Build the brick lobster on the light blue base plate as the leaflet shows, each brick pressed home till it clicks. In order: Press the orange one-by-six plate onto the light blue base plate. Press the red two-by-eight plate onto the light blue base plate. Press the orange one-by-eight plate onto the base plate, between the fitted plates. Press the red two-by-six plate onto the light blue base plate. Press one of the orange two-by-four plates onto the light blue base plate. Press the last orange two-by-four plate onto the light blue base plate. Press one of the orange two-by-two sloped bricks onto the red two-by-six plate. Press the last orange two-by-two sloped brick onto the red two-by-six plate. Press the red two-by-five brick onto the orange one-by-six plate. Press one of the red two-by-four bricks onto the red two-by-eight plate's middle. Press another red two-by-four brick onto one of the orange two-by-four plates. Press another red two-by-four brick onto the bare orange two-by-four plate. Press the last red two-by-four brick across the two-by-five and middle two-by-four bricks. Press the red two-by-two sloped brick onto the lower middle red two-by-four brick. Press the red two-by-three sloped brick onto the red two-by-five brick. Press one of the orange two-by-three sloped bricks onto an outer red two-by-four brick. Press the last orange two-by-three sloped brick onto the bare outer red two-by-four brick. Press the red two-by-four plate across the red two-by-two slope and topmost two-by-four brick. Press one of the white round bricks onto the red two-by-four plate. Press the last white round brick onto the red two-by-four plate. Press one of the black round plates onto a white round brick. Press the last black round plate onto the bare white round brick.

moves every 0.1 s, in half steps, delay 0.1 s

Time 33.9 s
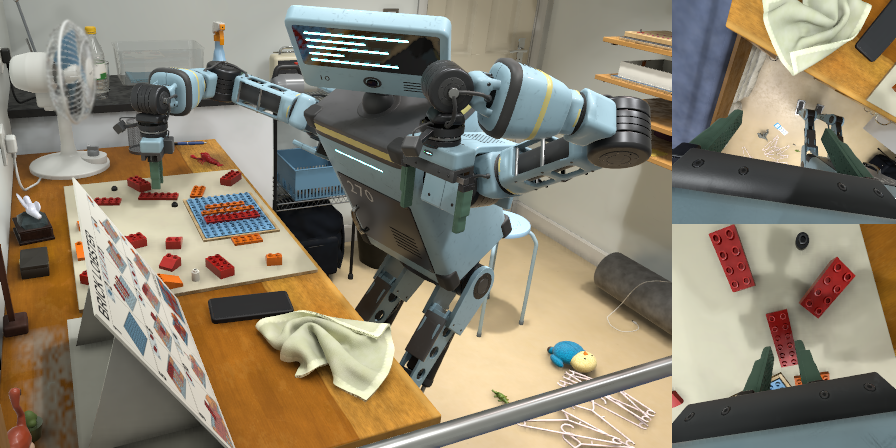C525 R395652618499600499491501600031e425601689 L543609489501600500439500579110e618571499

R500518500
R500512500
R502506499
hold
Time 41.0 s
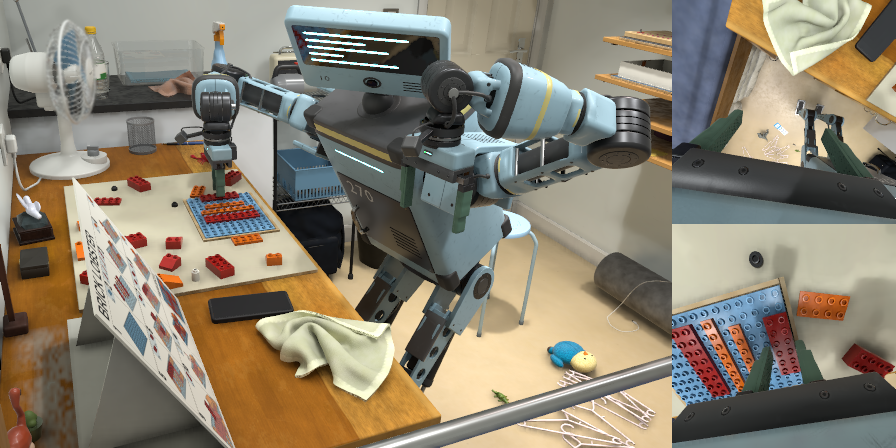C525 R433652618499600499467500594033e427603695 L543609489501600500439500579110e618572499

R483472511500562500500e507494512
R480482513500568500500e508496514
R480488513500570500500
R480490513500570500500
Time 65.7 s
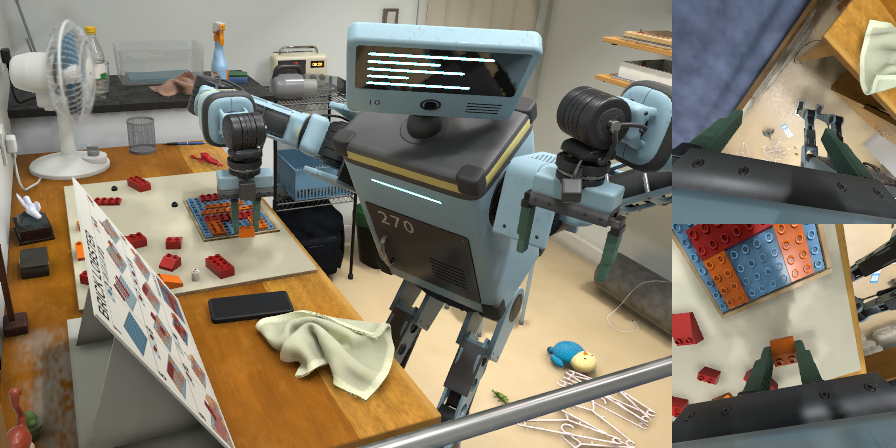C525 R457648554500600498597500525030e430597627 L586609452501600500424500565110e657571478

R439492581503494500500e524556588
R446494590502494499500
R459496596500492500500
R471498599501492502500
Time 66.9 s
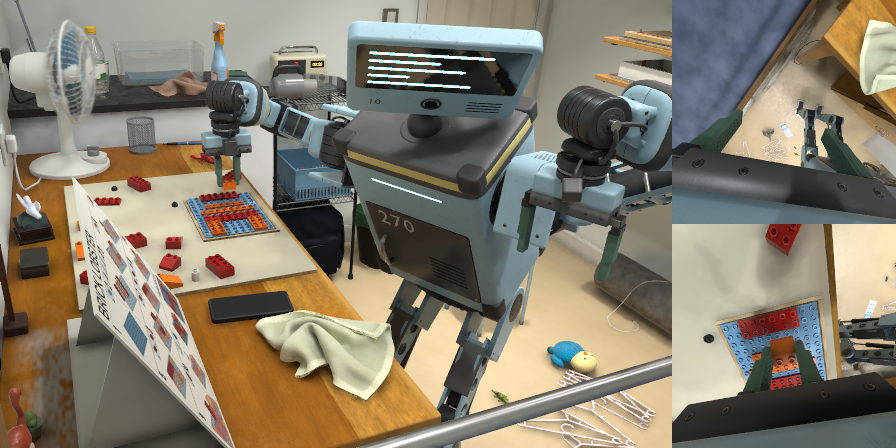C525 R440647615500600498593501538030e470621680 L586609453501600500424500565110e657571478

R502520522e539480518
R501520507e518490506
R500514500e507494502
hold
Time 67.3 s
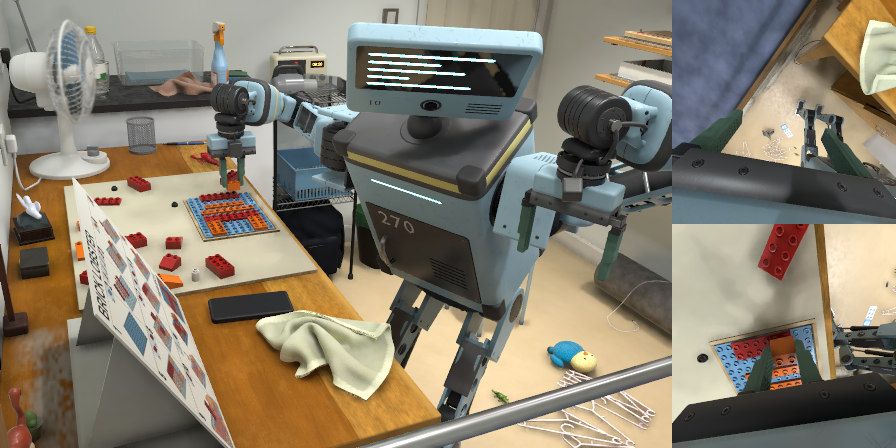C525 R441651621499600499592501539030e480618684 L586609452501600500424500565110e657571478

hold
hold
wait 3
R497504500
R494506499e502484499
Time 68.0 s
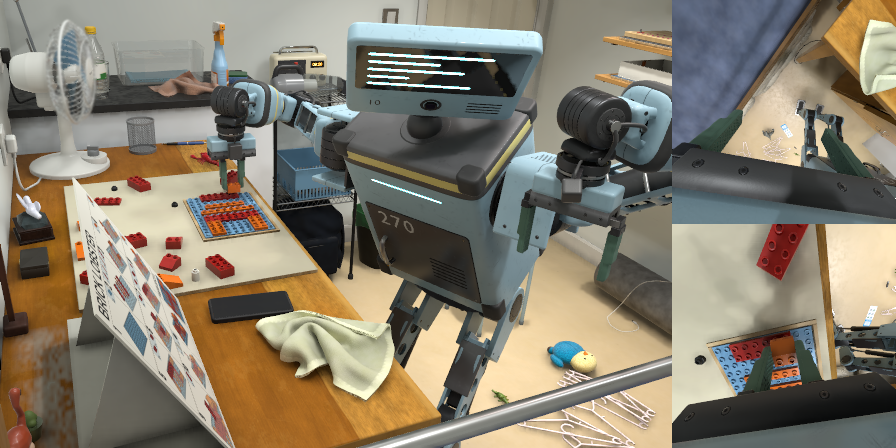C525 R441652621499600499592501538030e480618685 L586609452501600500424500565110e657571478

R494508499e502480499
R497506500e502484499
R500506500e504484499
R503508500e507482499
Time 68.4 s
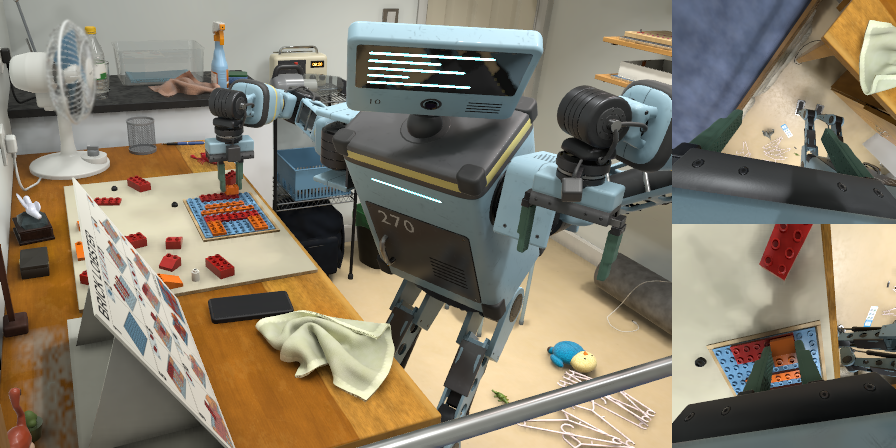C525 R440653621499600499592501538030e480615685 L586609453501600500424500565110e657571478

R501512502e508486501
R501520502500500500500e510486503
R501528502
R501534502
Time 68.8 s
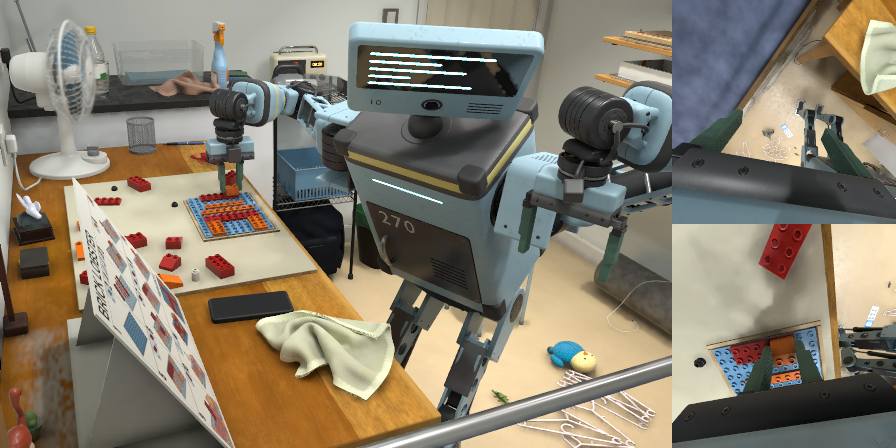C525 R440654621499600499592501538031e481611685 L586609452500600500424500565110e657571478

R501536502
R501532502
R496502501500500500500
hold
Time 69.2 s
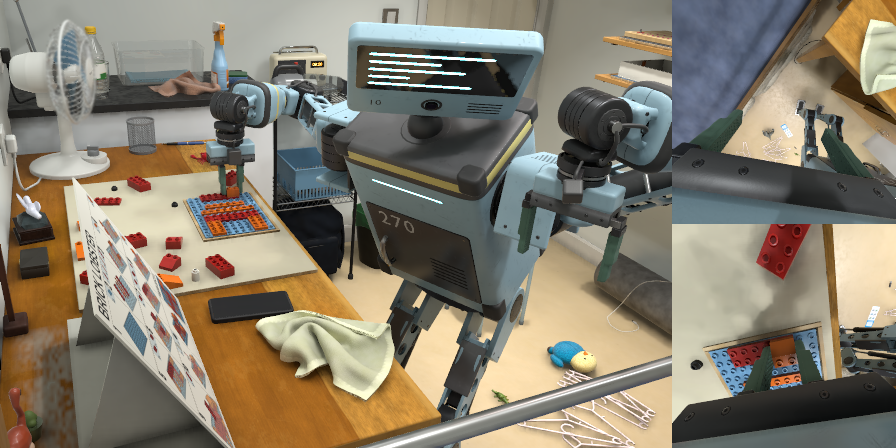C525 R441655621499600499592501538031e482611685 L586609452501600500424500565110e657571478

L498500501
hold
hold
R497502500500500500510
R497502500500500500508
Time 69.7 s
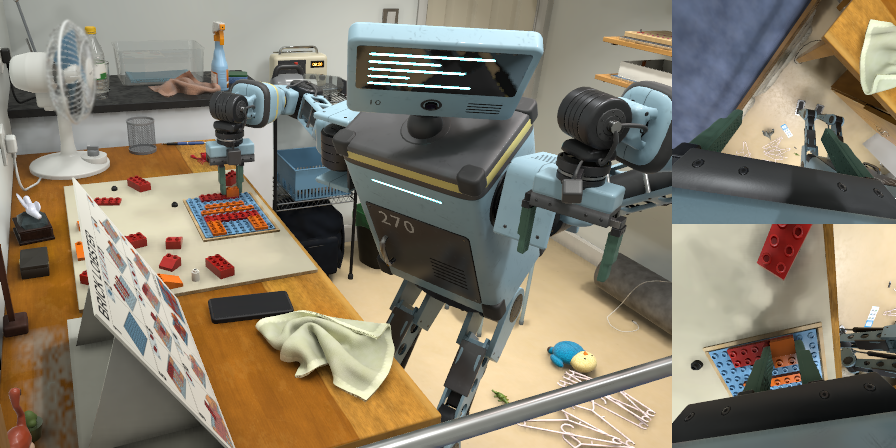C525 R440655621499600499592501539030e482611685 L586609453501600500424500565110e657572478

hold
hold
hold
hold
R500476500
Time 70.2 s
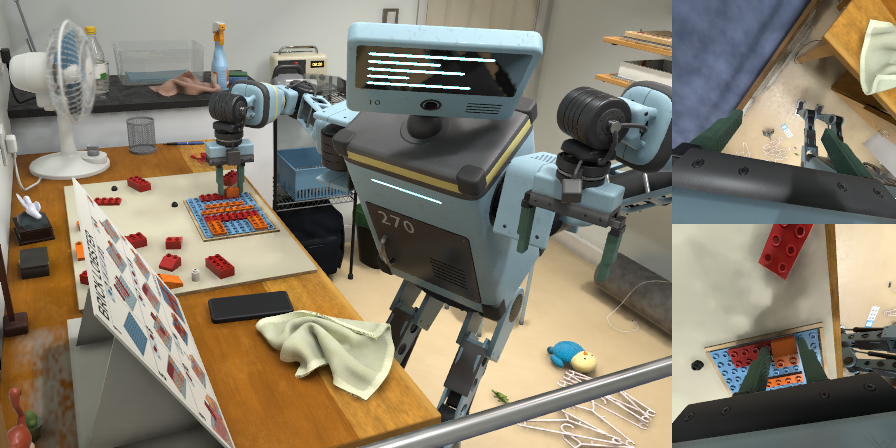C525 R440655621499600499592501539038e482611685 L586609453501600500424500565110e657572478

R496452498500500500504e492484496
R474446483e466464483
R446454464500498500500e435468469
R425470450500496500500e411488455
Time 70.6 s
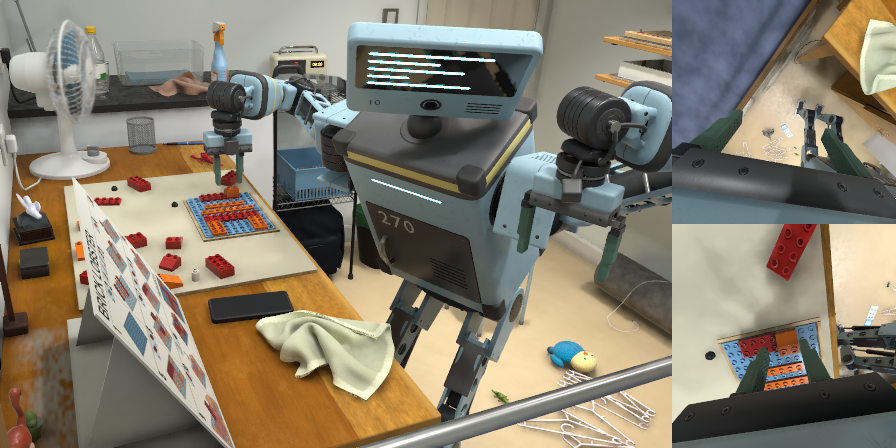C525 R438647620499600499592501538042e479607683 L586609453501600500424500565110e657571478

R416484444500496500500e405508447
R416492444500496500500e407518440
R416494444500496500500e412528437
R414496443501496502500
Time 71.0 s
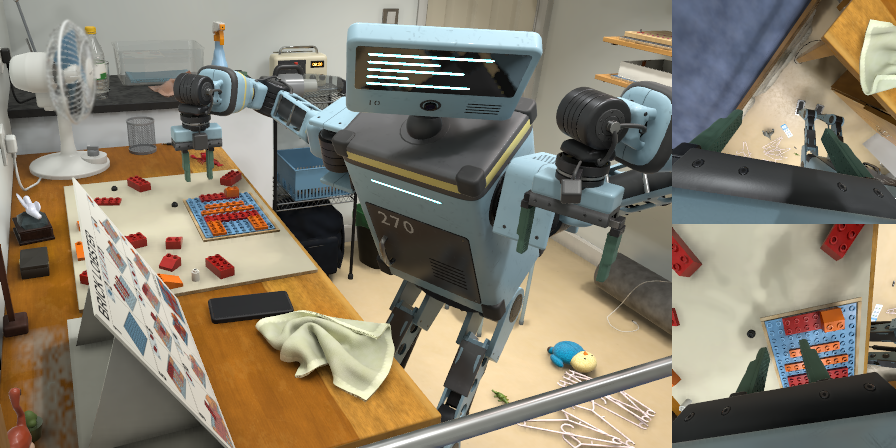C525 R421642608500600499591501541042e459607672 L586609453501600500424500565110e657572478

R413498441500496503500
R414502443500496503500
R413502444501496502500
R413504444501496502500
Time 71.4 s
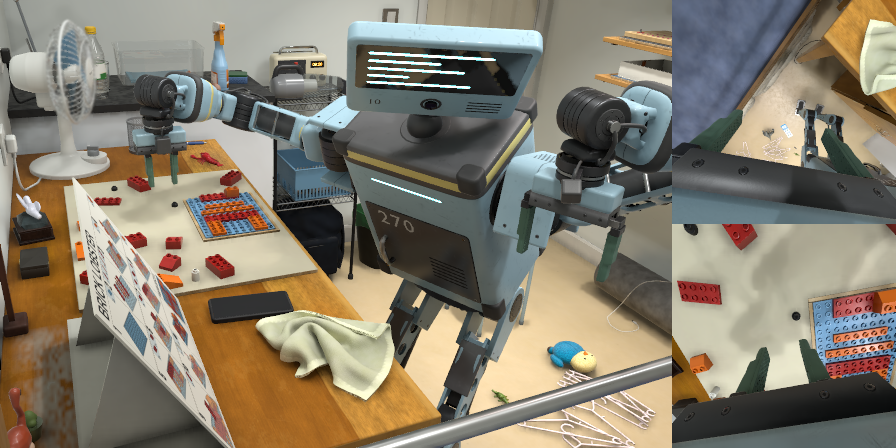C525 R402641596499600499590501544042e442614657 L586609453501600500424500565110e657571478

R413506444501496502500
R413508444500496503500
R414510446500494503500
R419512449
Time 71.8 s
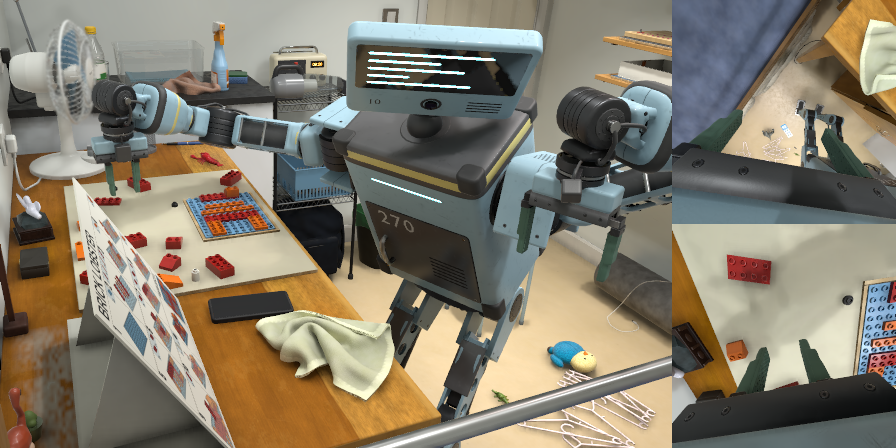C525 R383643584500600499589501546042e431619636 L586609453501600500424500565110e657571478

R427516453501496502500
R442518464
R459520477501498504500
R477520490
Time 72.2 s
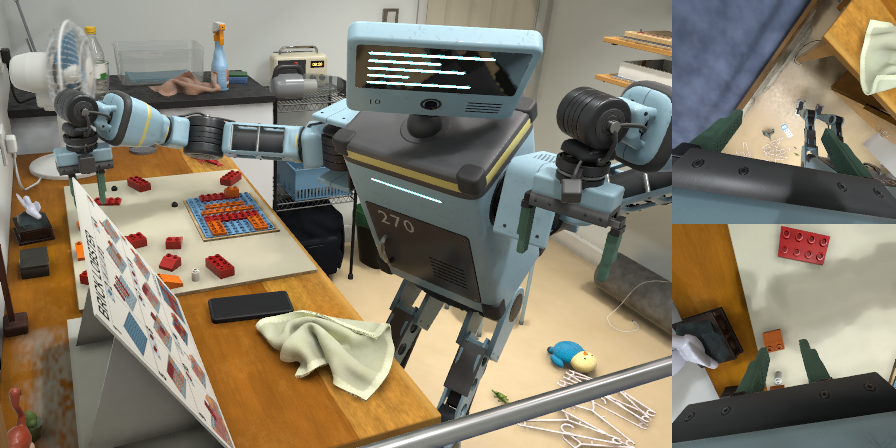C525 R368646574500600499587500549042e426619616 L586609452501600500424500565110e657571478

R490518497
R498512501 L500500500
hold
R498500501
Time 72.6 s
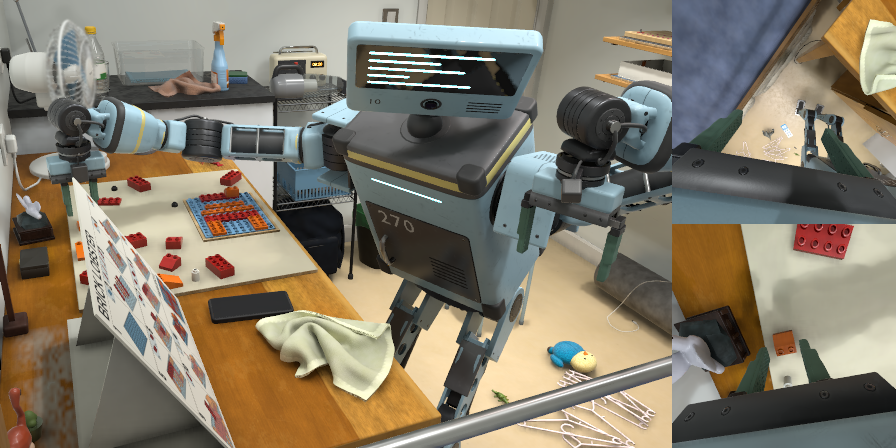C525 R365650572499600500587501549042e426620614 L586609453501600500424500565110e657571478

hold
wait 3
R502508499
R503518498
R502528499
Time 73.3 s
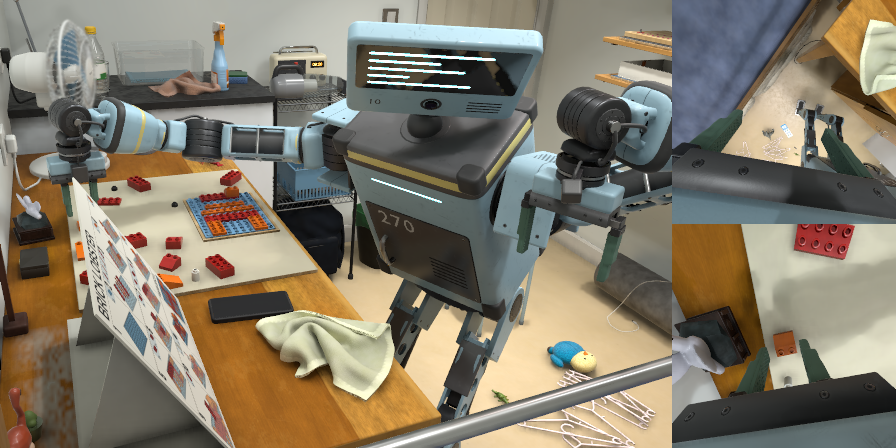C525 R365650572498600499587502549042e426620614 L586609452501600500424500565110e657571478

R502532499
R500524500
R500510500
hold
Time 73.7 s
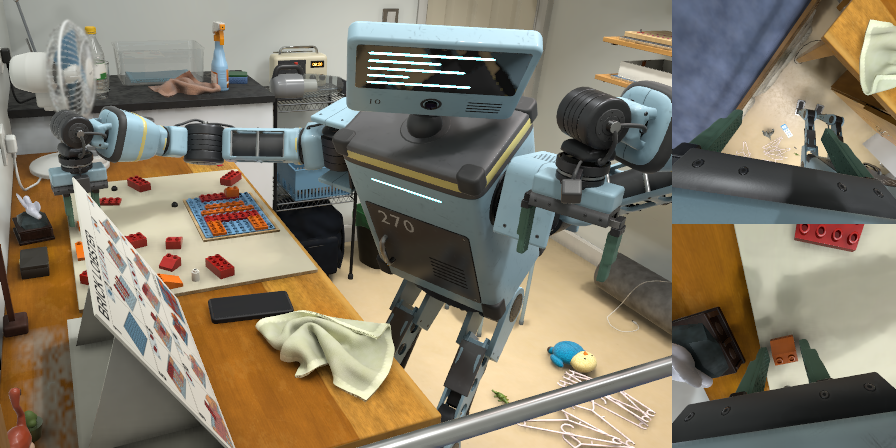C525 R365656572498600500587502549042e426623615 L586609452501600500424500565110e657571478

hold
R500500500500500500460
R500500500500500500460
R500500500500500500467
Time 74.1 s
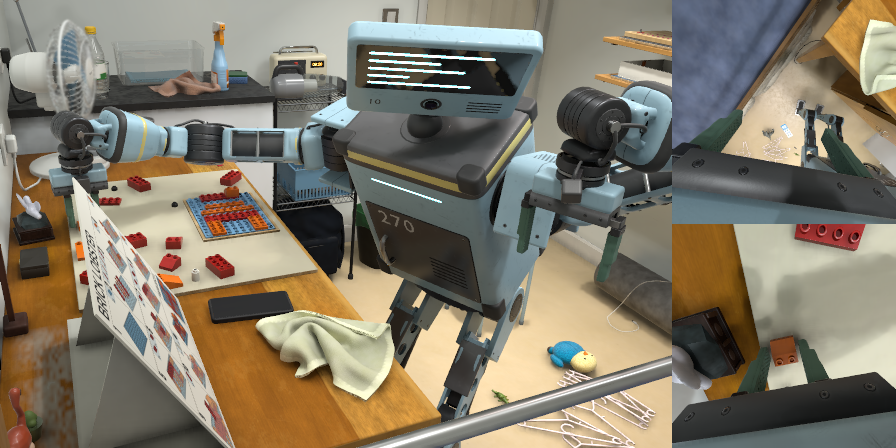C525 R365657572498600500587502549033e426623616 L586609452501600500424500565110e657571478

hold
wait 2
R508478507
R520458515
R546454533500502500500
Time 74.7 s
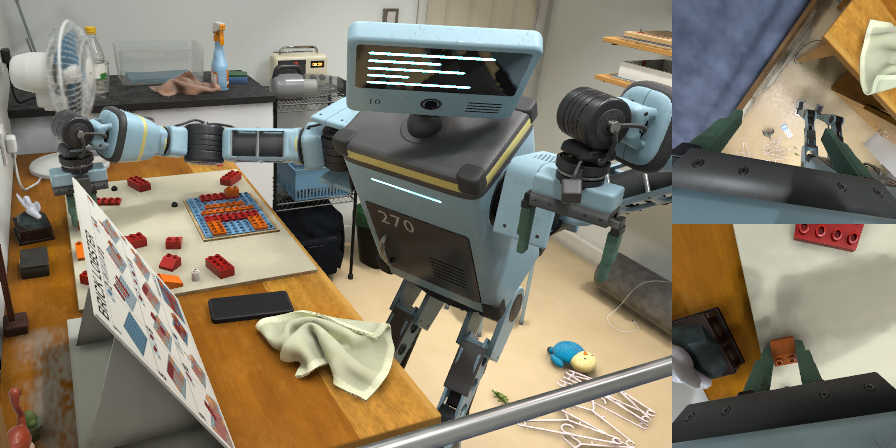C525 R366655572498600500587502549030e426622616 L586609452501600500424500565110e657571478

R568464548499504498500e518490590
R580474559499506498500
R585480563499506498500
R588486563499506498500
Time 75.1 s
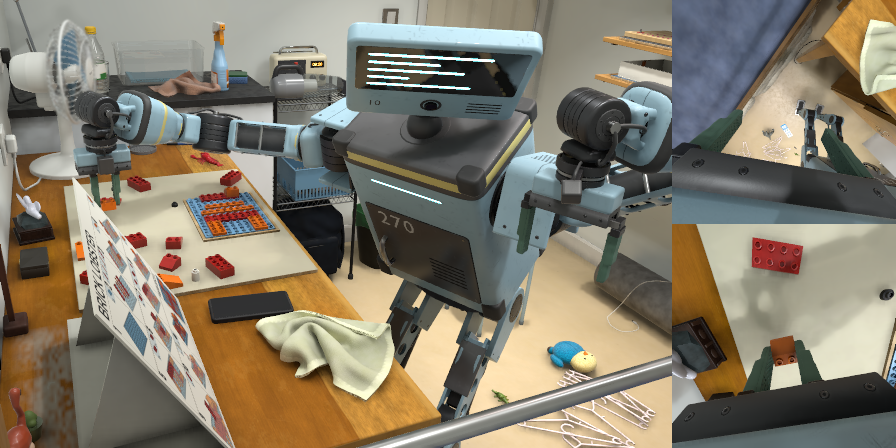C525 R379647581498600499588502547030e430620633 L586610452501600500424500565110e657572478

R589490562500506497500
R588494560500506497500
R587496562
R588500563499504498500
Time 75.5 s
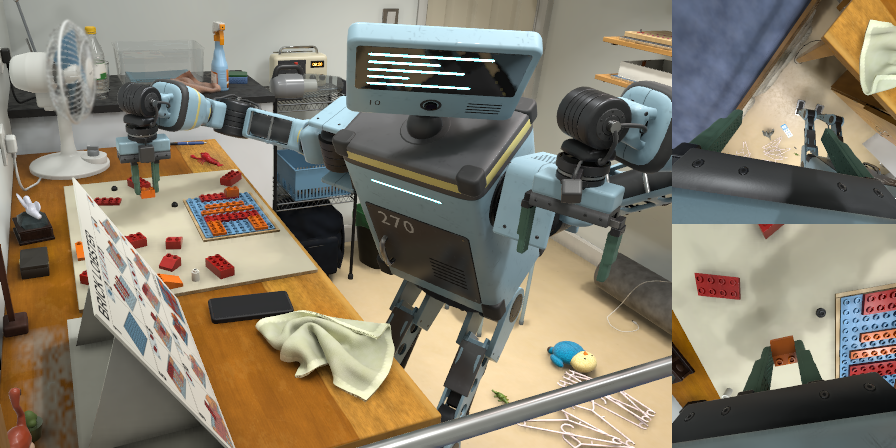C525 R398645595498600499590502543030e441615654 L586609452501600500424500565110e657572478

R588502563499506498500e580466579
R584506561499506498500e583470570
R576510555499506498500e583472560
R559516543e566482542
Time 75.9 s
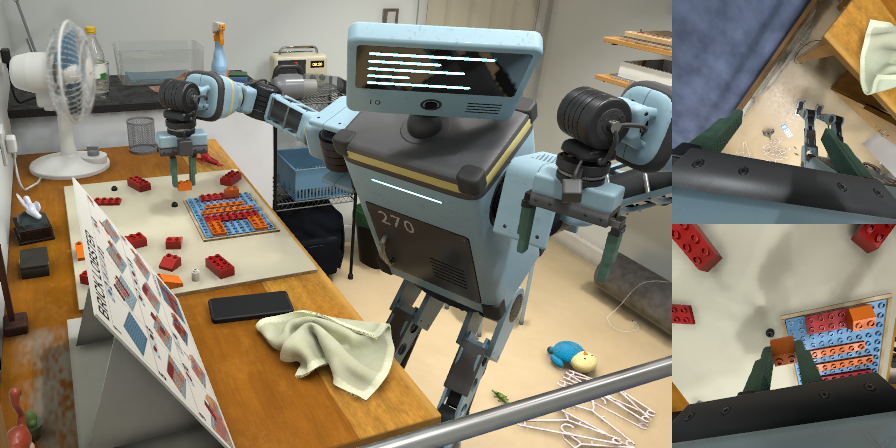C525 R416645608498600499592502540030e458607672 L586609453501600500424500565110e657571478

R539520528
R518522514
R505522503
R500514500
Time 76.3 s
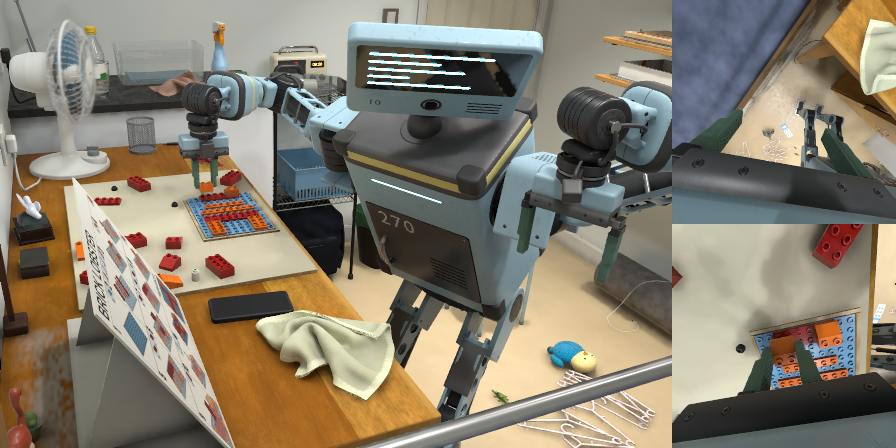C525 R426650614498600499592502539030e469604678 L586609453501600500424500565110e657572478

hold
hold
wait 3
R500504500
R500508503503500500500
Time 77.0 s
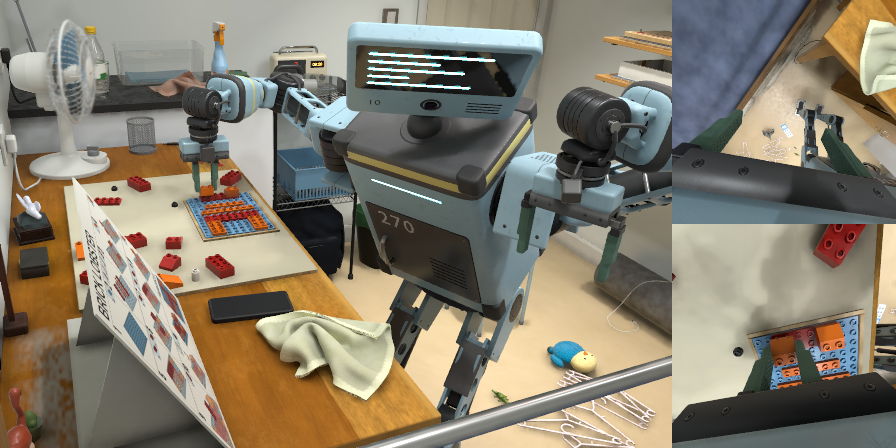C525 R426651614499600499592502539030e469604679 L586609452501600500424500565110e657572478

R500508503
R500506500
R500506500
R500508500
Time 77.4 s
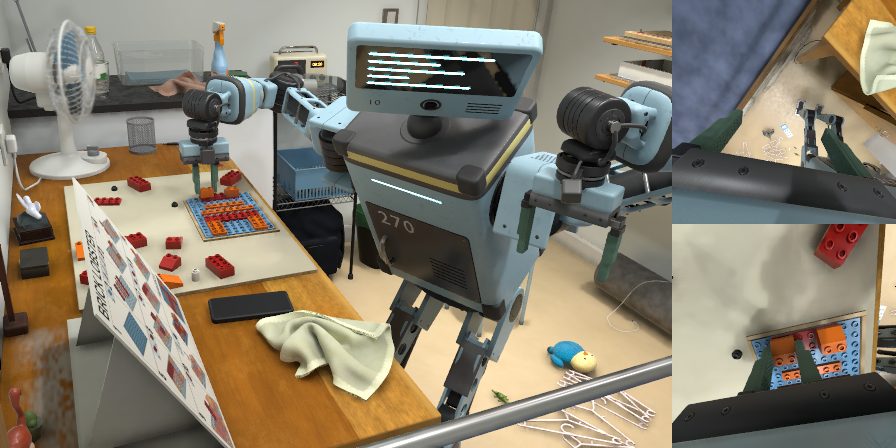C525 R426653615498600500592501539030e469604678 L586609452501600500424500565110e657572478

R500512500
R500518500
R500524500
R500526500
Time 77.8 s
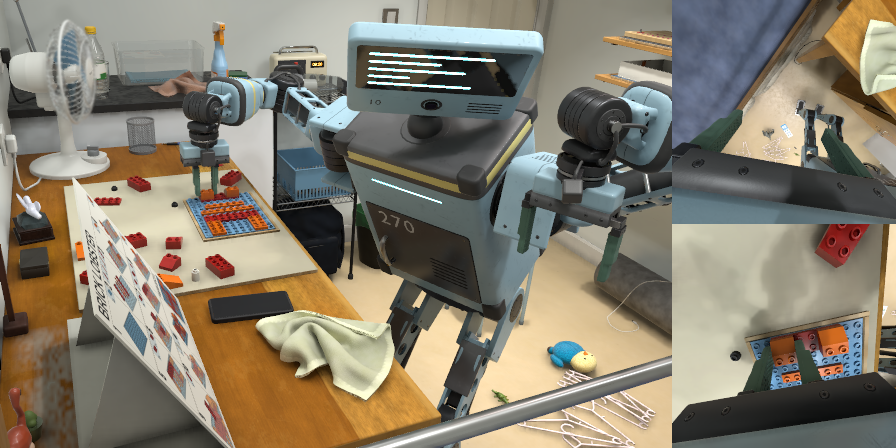C525 R426654615498600500592502539030e469604678 L586609452501600500424500565110e657571478

R500528500
R500526500
R500516500
R500508500
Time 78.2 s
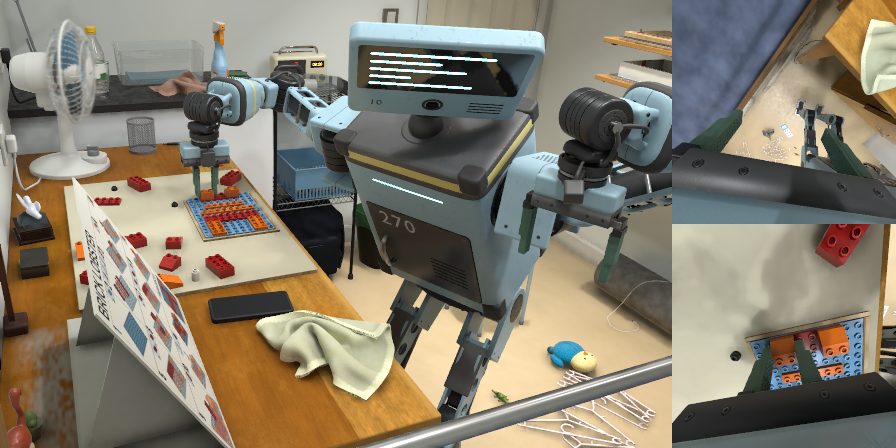C525 R426654615498600500592502538030e469604679 L586610452500600500424500565110e657572478

R500506500
hold
R500504500
hold
R500504500500500500510
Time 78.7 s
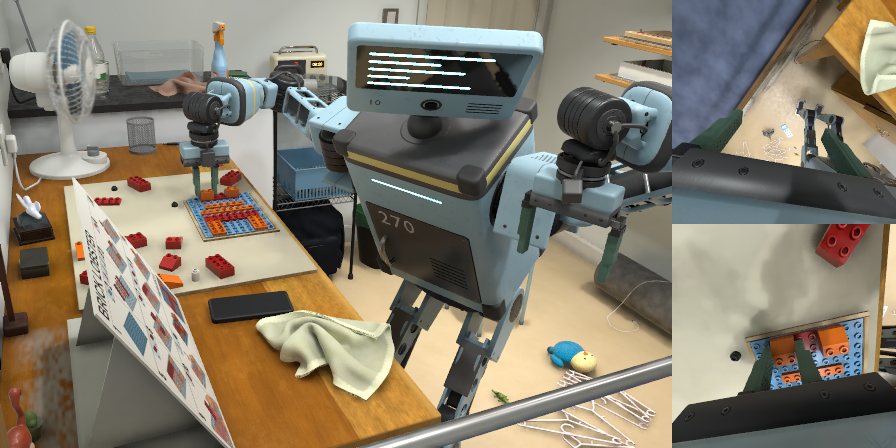C525 R426654615498600500592502539030e469604678 L586609452501600500424500565110e657572478

R500504500500500500508
hold
hold
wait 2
R500474500
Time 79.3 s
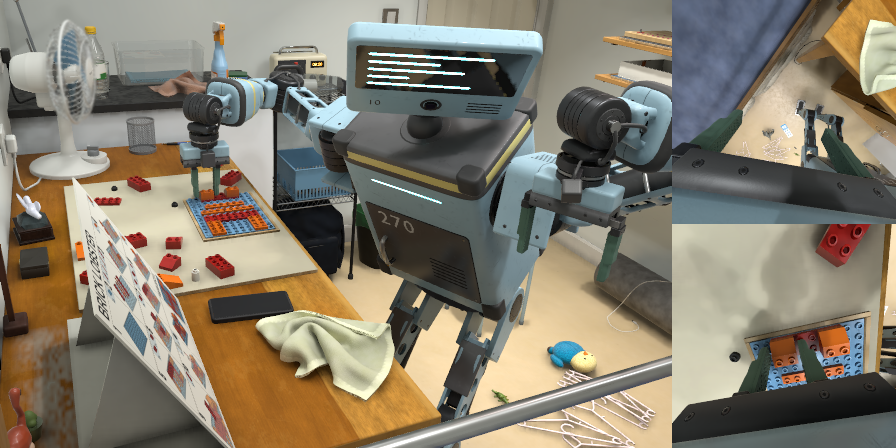C525 R426655615498600500592502539038e469604679 L586609452501600500424500565110e657572478

R498450494499498498493e488508494
R490446462500492500500
R483458427500484500500
R477474403500478500500
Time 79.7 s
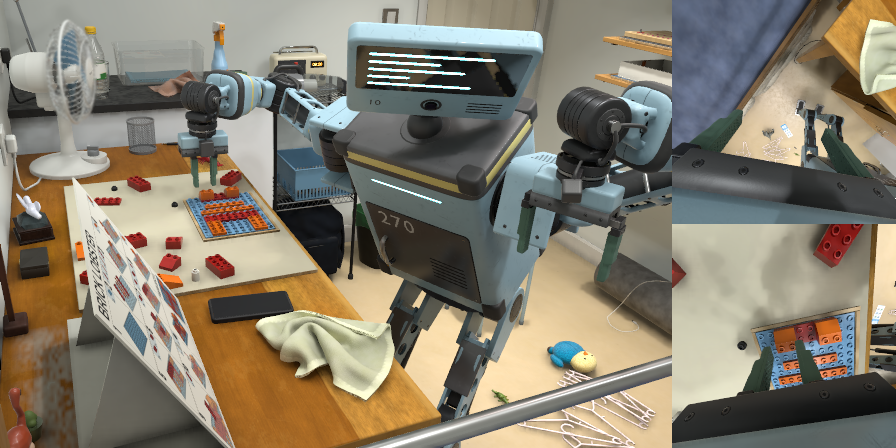C525 R425646612498600500591502541031e465605676 L586609453501600500424500565110e657572478

R475486397502476499500
R476492395500474500500
R476494395500474500500
R476496395500476500500
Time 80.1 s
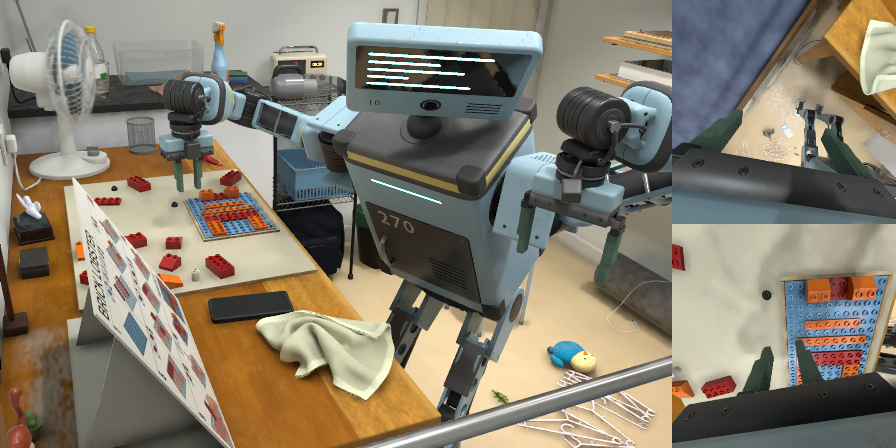C525 R420642590499600499583501556031e444613659 L586609452501600500424500565110e657572478

R476498395500476500500e439532387
R476498395500474500500e453516392
R476498395500474503500e464504396
R476502395500476503500e473494401
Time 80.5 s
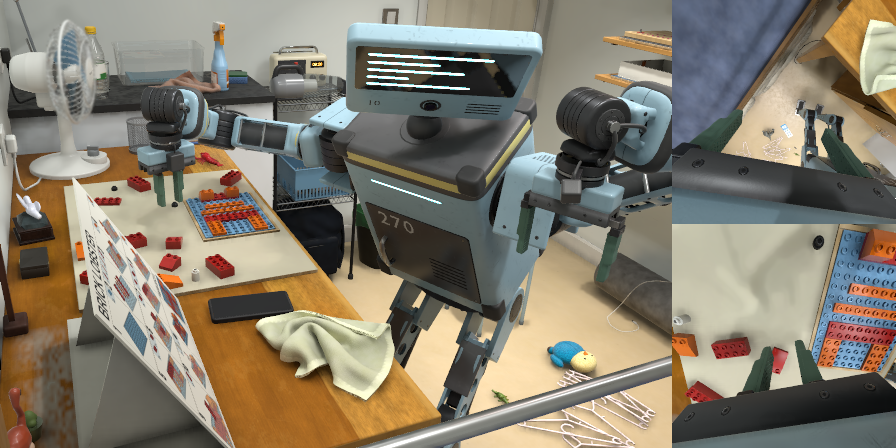C525 R414641567499600500571501571031e430620635 L586609452501600500424500565110e657572478

R476504395500476500500e481482408
R476504395500474500500e488468410
R476506395498474501500e495458415
R474508396498476501500e500454413
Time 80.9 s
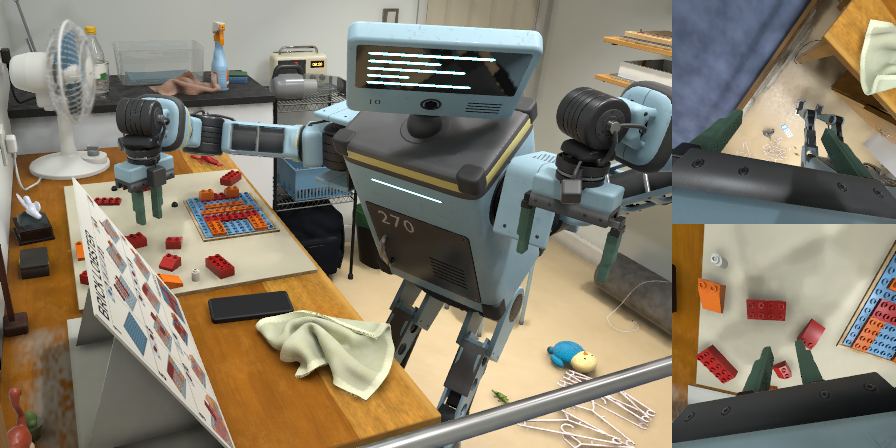C525 R409641544499600500556500583031e425616613 L586609452501600500424500565110e657571478

R474510399498476501500e507464408
R476510402498476501500e513482403
R477516409498478501500e517492405
R482524428500484500500
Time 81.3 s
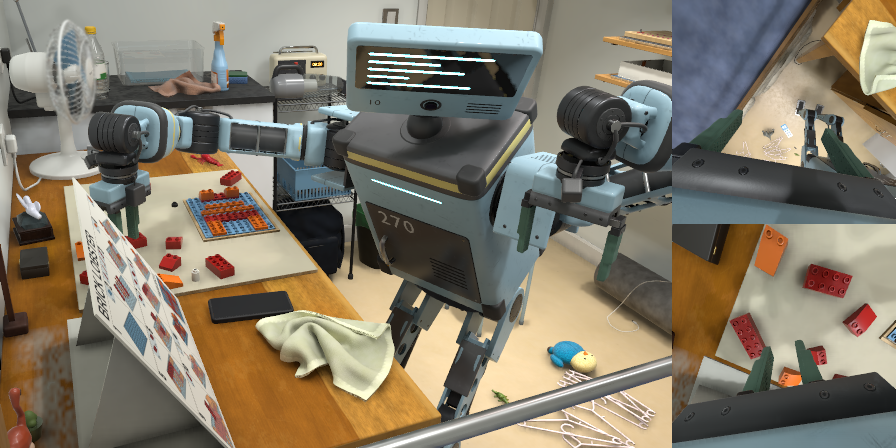C525 R403642522499600500540501592031e427608592 L586609453501600500424500565110e657571478

R486522450498488501500
R492520473
R495524491
R499516498
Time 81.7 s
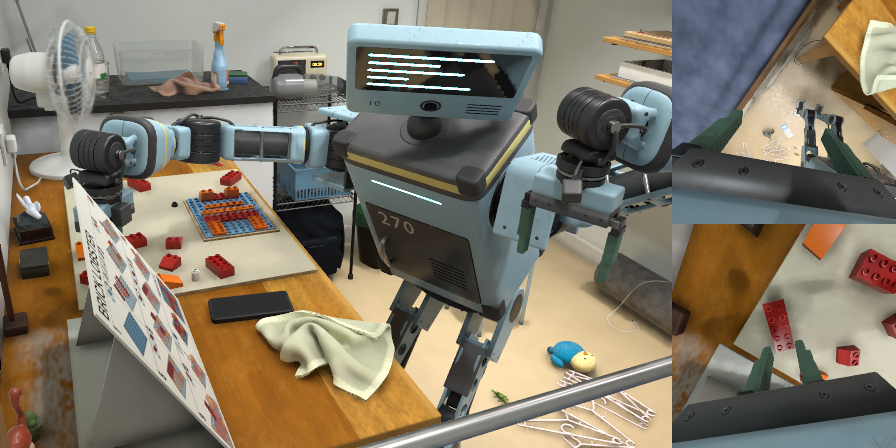C525 R400647510498600500531501595031e430609580 L586609452501600500424500565110e657572478

hold
hold
hold
hold
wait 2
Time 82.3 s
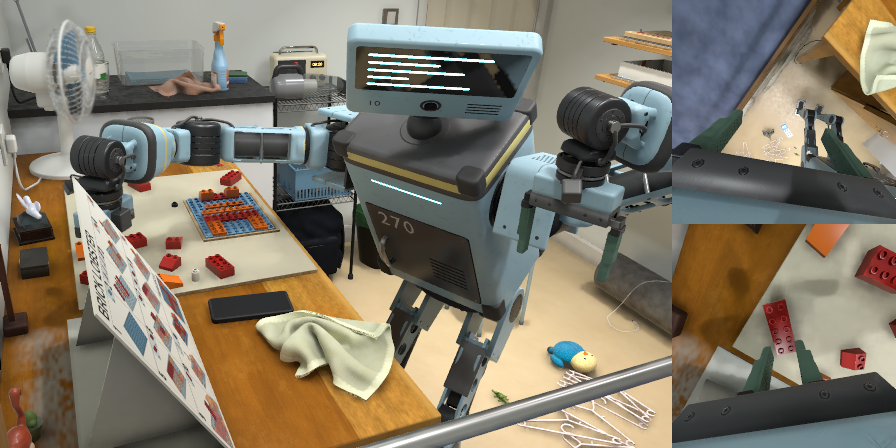C525 R400649510498600499531501595031e430610580 L586609452501600500424500565110e657572478

R503510500499498498500
R503518500
R501520502
R500516500
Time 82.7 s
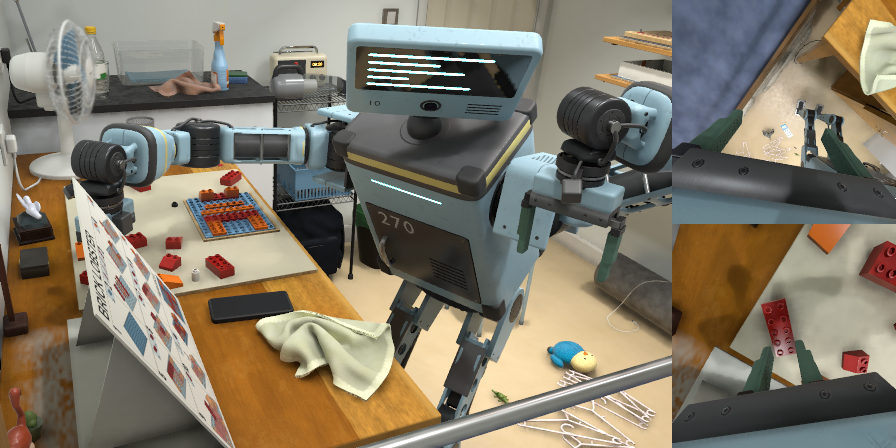C525 R401651510499600499530502595031e429611581 L586609452501600500424500565110e657572478

R500512500
R500506500
R500502500
R500502500500500500469
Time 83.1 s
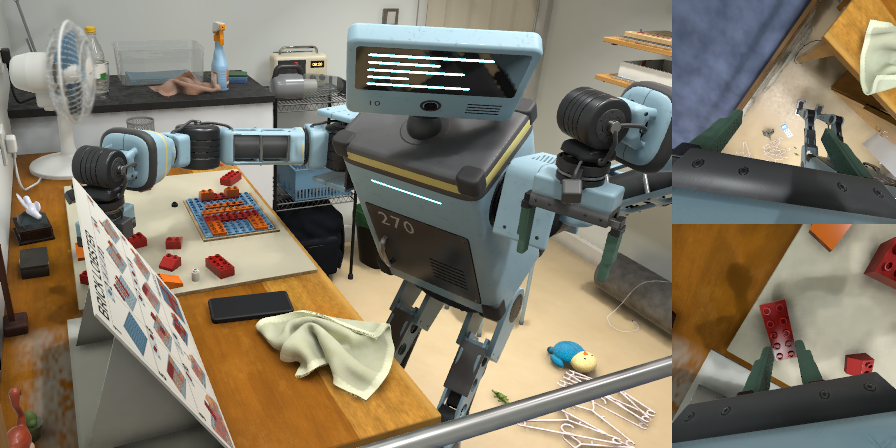C525 R401653510499600499530502595031e429612581 L586609452501600500424500565110e657572478

hold
R500500500
hold
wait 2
R500478500
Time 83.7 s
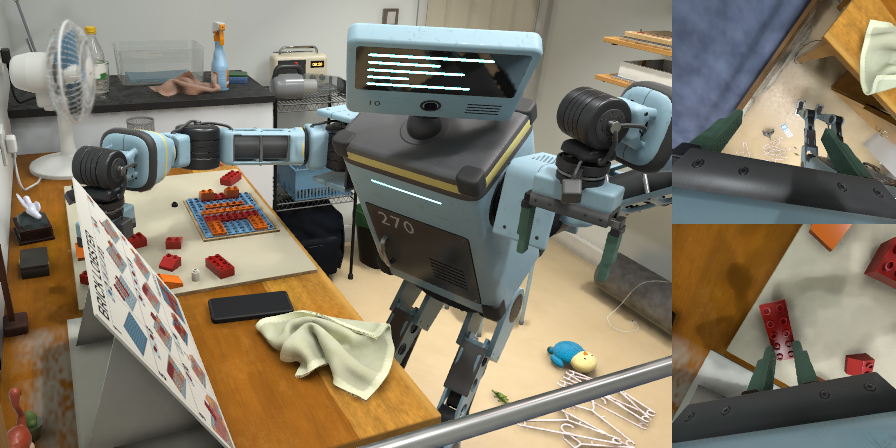C525 R401654510499600499530501595025e429612581 L586609452501600500424500565110e657572478

R501458502
R500448510
R499450518
R498462527
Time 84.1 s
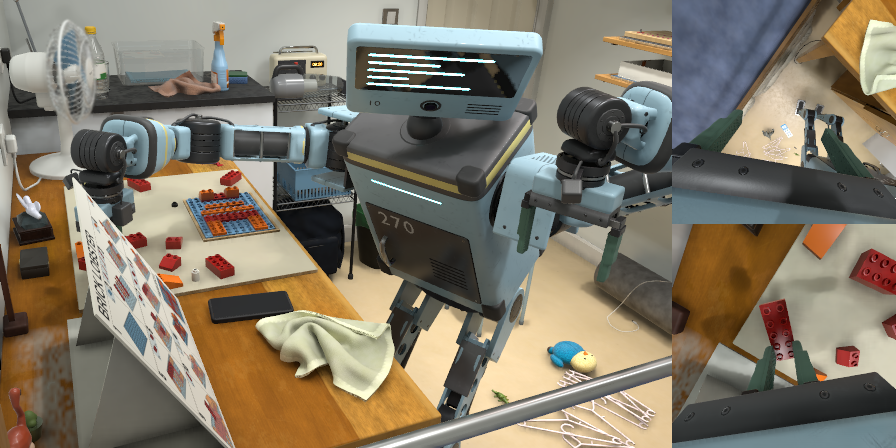C525 R401645511499600499530502595025e429609581 L586609452501600500424500565110e657572478

R497478528
R497486522
R498488514
R499492506
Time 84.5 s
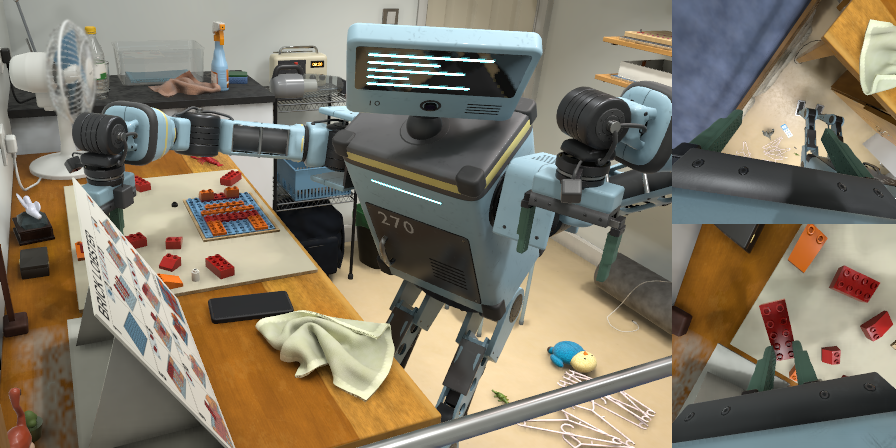C525 R400640517499600499530502595025e428607586 L586609453501600500424500565110e657572478

hold
hold
hold
B499498495
B497492482
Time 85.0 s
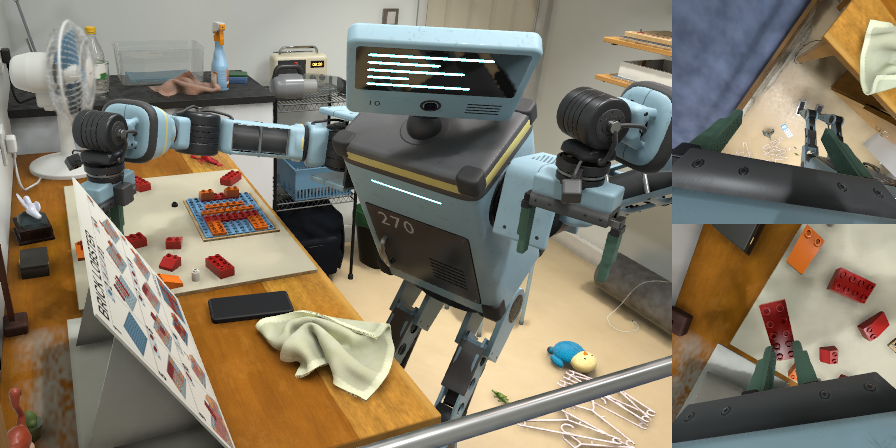C525 R400639517499600499530501595025e428606586 L586609452501600500424500565110e657572478

B493484465
B490476450
B488472441
B487471439
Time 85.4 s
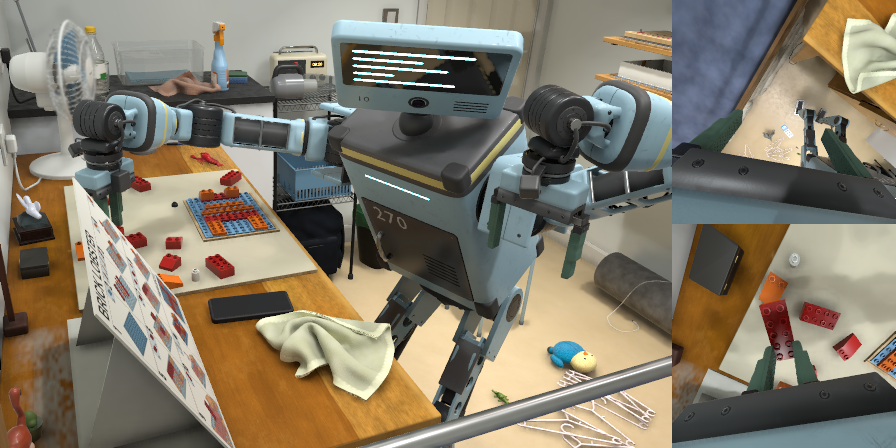C525 R392639539499600499539501592025e427606605 L571610457501600501431500572110e644572476

B488474444
B491480456
B495488473
hold
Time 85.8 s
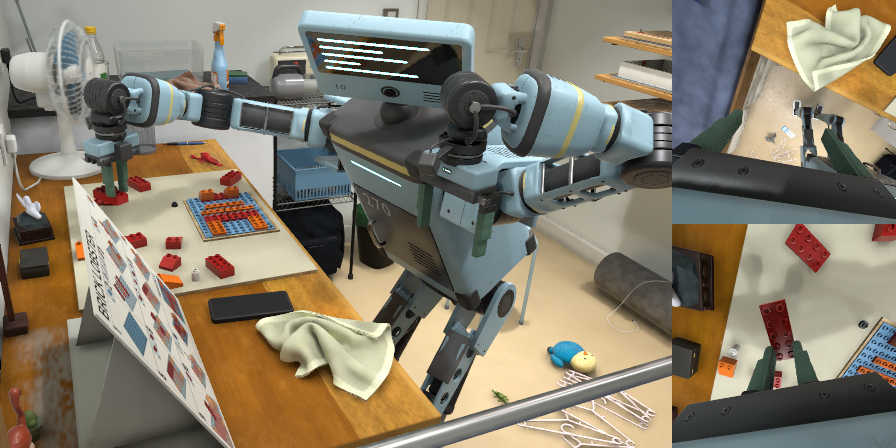C525 R383640581499600499554502584025e428606640 L546609470501600500443501582110e621572476

hold
hold
hold
hold
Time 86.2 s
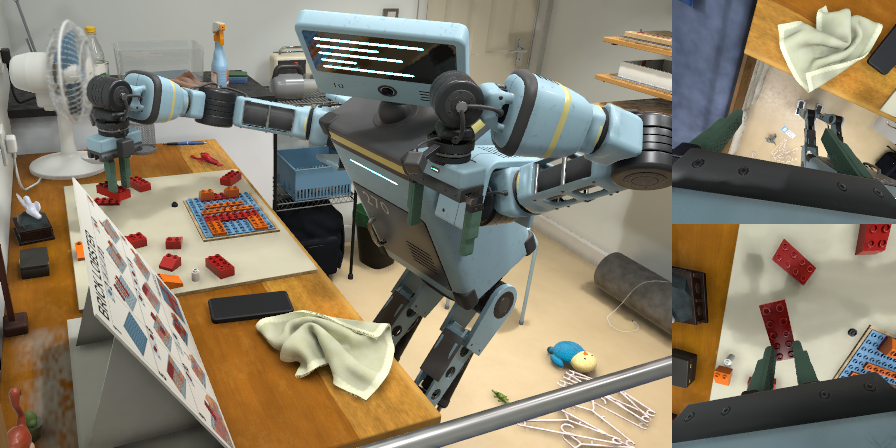C525 R383639583499600499555501583025e429606642 L544610470501600500445500583110e619572476

hold
hold
hold
hold
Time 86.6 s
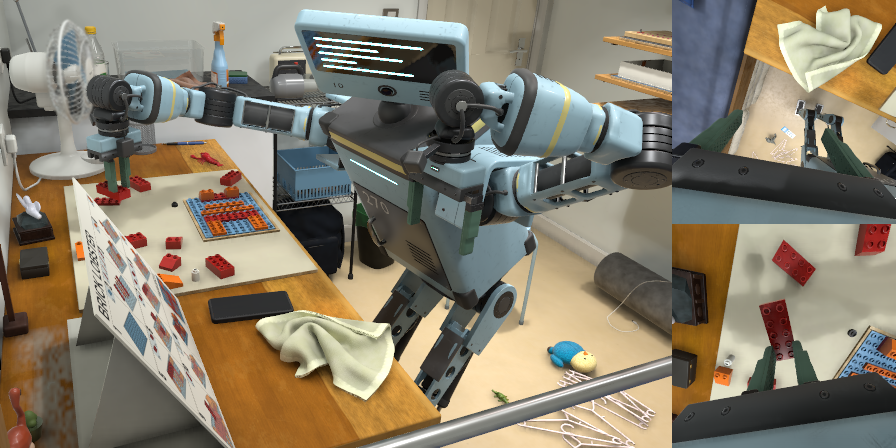C525 R383639584499600499555502583025e429606643 L544609471501600500445500583110e619572476

R518486506500506500500
R540474512500512500500e503484533 Le500500500
R565472518500518500500e508478552
R583482521500524500500e513472566
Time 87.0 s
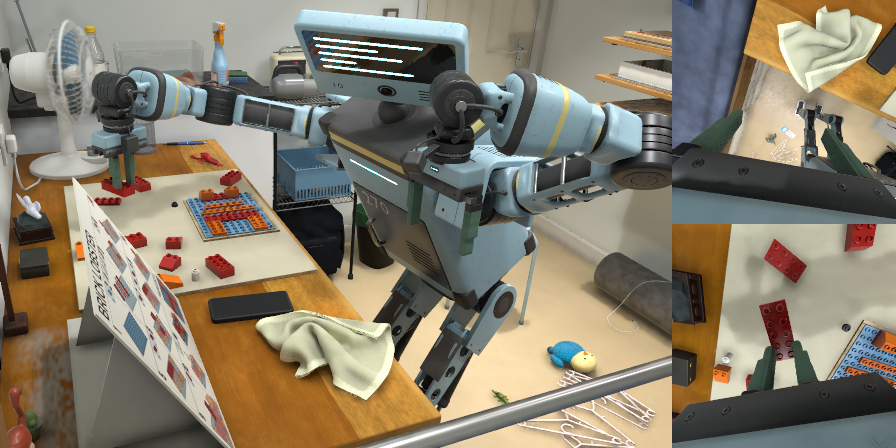C525 R387637585498600499559502581025e429605646 L544609471501600500445500583110e619572476

R594490526499528498500e513482566
R599494526500528497500e513494559
R599498526500528497500
R599500526499530498500
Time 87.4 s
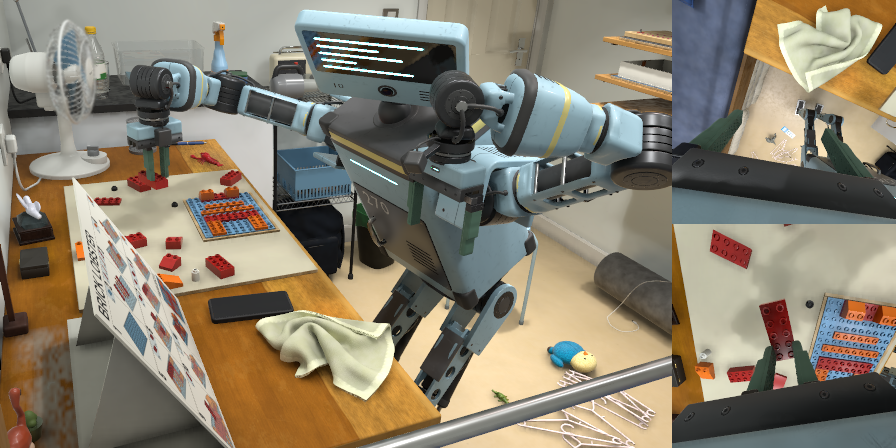C525 R406634590498600499573502568025e432601660 L544609471501600500445500583110e619572476

R599506526499530498500
R597510526502528499500
R590518524502526499500
R580522521500524497500e512500531
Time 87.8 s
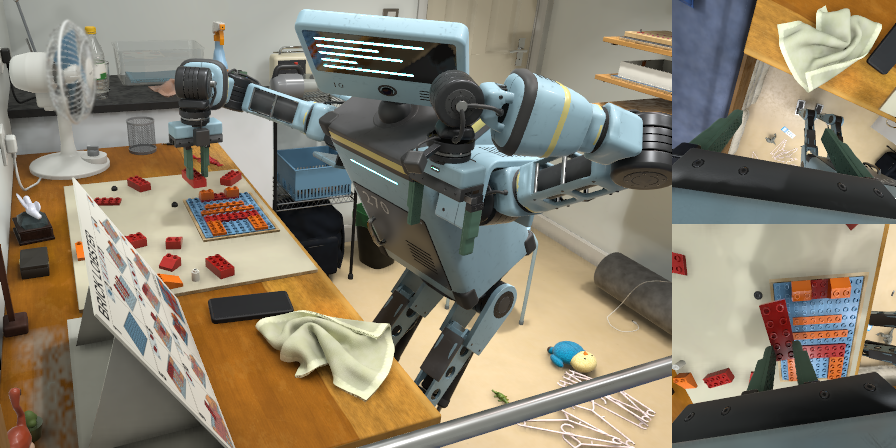C525 R428635596498600499586502551025e435602669 L544609471501600500445500583110e619572476

R558528516500516497500
R532532508499510498500
R514530502
R504524502
